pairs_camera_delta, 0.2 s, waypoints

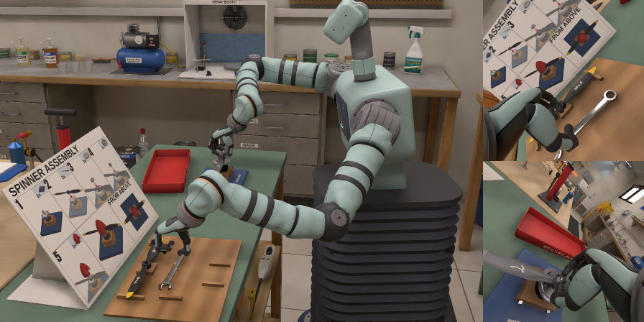R -65 -14 1677, 1 93 37, -87 -17 46, 6, tips 15 26 91, 15 52 92, 6 36 62. L -159 217 1195, 0 93 37, 98 7 -18, 14, tips 14 -20 91, 14 -58 91, 5 -37 62. Base. Camera 683, -1 -93 -36

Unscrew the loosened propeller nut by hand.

R: position x=+0 y=+0 z=+0 rotation rx=-0.1 ry=-3.7 rz=-1.5 grip=-4 thumb thumb_x=+0 thumb_y=+2 thumb_z=+0 index index_x=+1 index_y=-5 index_z=+0 middle middle_x=+0 middle_y=+0 middle_z=+0 | L: position x=+0 y=+0 z=+0 grip=+1 thumb thumb_x=+0 thumb_y=+0 thumb_z=+0 index index_x=+0 index_y=-1 index_z=+0 middle middle_x=+0 middle_y=+0 middle_z=+0 | base forward=+0 left=+0 turn_left=+0.0
